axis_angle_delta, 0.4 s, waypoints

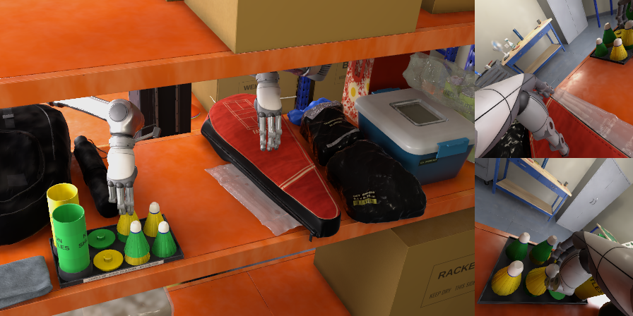R 701 -490 104, 6 -3 -100, 86 -50 7, 25, tips 15 28 134, 26 71 135, 7 68 136, -11 43 71. L 680 -63 186, 0 0 -100, -92 40 0, 104, tips 9 10 133, 25 -112 135, 6 -113 135, -11 -113 131. Base. Camera 1847 -938 1064, -69 47 -55, 53 84 5

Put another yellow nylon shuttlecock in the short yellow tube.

right position: 0.0 0.0 0.1; rotation: 0.88 -0.14 0.46 0.1; gripper: 2.0; thumb: 0.0 0.0 0.0; index: 0.0 -0.7 0.0; middle: 0.0 -0.3 -0.1; ring: 0.0 0.0 0.0
left position: 0.0 0.0 0.0; thumb: 0.0 0.0 0.0; middle: 0.0 0.0 0.0; ring: 0.0 0.0 0.0
base: 0.0 0.0 0.0
